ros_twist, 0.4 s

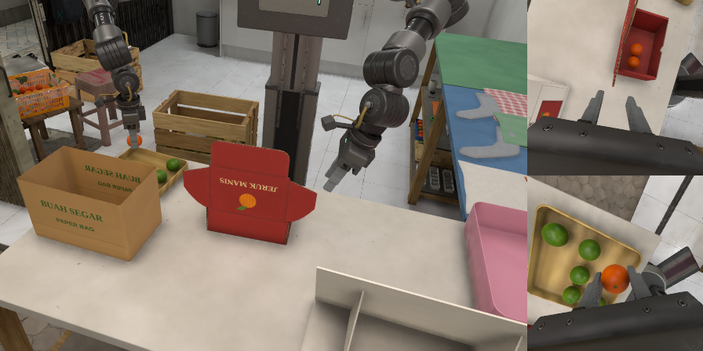R 415 -433 855, 0 0 -100, -87 -50 0, 43. L 662 191 1000, -2 -37 -93, -100 0 2, 40. Base. Camera 1446 167 1533, -81 -14 -57, -21 98 6

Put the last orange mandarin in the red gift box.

right_twist: {linear: {x: 0.011, y: 0.024, z: 0.038}, angular: {x: 0.00, y: 0.00, z: -0.02}}
right_gripper: {position: 0.039}
left_twist: {linear: {x: 0.000, y: 0.000, z: 0.000}, angular: {x: 0.00, y: 0.00, z: 0.00}}
left_gripper: {position: 0.040}
cmd_vel: {linear: {x: 0.000, y: 0.000}, angular: {z: 0.000}}
